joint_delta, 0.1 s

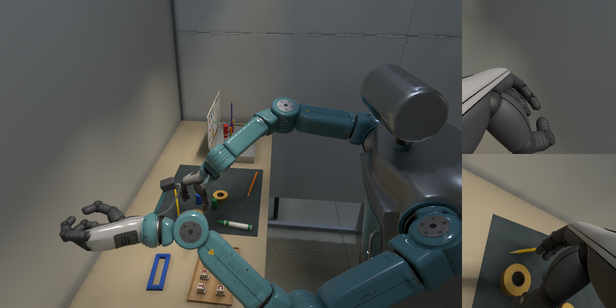R joints 114 11 -109 69 67 -77 94, 694 -104 75, -1 0 -100, 86 -51 -1, 72, tips 15 3 125, 21 90 126, 4 90 125. L joints 75 24 -21 79 -4 -46 126, 816 310 357, 90 -42 6, -43 -90 2, 7, tips 18 -31 106, 18 -63 108, 6 -44 74. Torso joints 158. Base. Camera 457 770 776, 11 -86 -50, -99 -13 -1

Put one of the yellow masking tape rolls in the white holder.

R490496496491489508502499t500500500i500500500m500500500 L500500500500500501500501t500500501i500500500m500500500
